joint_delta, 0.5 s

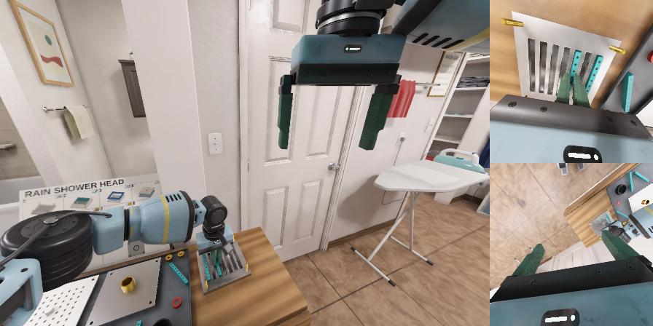R joints 155 21 -87 76 -52 115 -115, 418 -106 487, 0 0 -100, 0 100 0, 110. L joints 110 19 -104 71 93 -76 77, 579 114 26, 0 0 -100, -42 91 0, 8. Torso joints 450. Base. Camera 181 3 543, 93 3 -36, 3 -100 0

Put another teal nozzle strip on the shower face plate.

L500500500500499501500515
